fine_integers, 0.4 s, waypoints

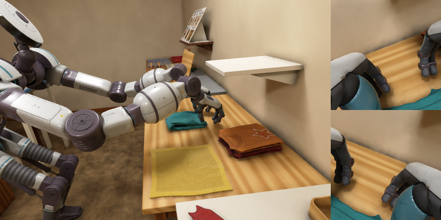R 1024 -133 39, -1 25 -97, 100 0 -2, 41, tips 22 27 153, 30 89 154, 6 89 154. L 1024 -9 41, 0 -27 -96, -100 1 0, 40, tips 21 -28 153, 30 -88 155, 6 -88 155. Base. Camera 763 -1008 493, 5 92 -40, 99 -8 -7
102408,-13273,3864,-20884,-20744,-2473,4080,2151,2744,15296,3008,8857,15435,562,8872,15448,102428,-869,4109,20701,-20824,2799,4045,2103,-2757,15330,3004,-8840,15487,587,-8844,15481,0,0,0

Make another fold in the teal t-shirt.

103231,-13261,5143,-20867,-20756,-2654,4111,2149,2718,15297,3004,8841,15432,567,8801,15444,103307,-873,5372,20713,-20834,2830,4028,2118,-2727,15333,3000,-8847,15485,591,-8852,15477,1,4,1
